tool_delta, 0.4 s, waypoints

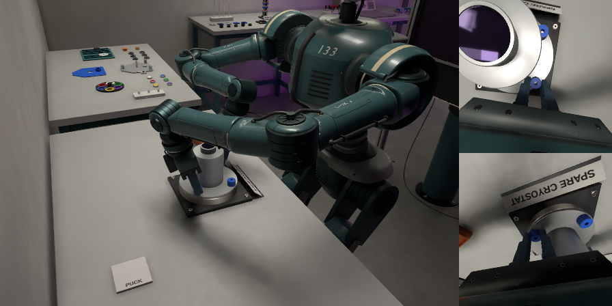R -17 536 861, -28 96 -10, 33 0 -95, 20. L -70 536 735, 28 96 9, 33 -1 -94, 21. Base. Camera 593, 1 51 86, 100 -2 0

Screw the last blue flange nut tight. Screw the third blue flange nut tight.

R499498502478500430515 L501502501521500430515 B499501500
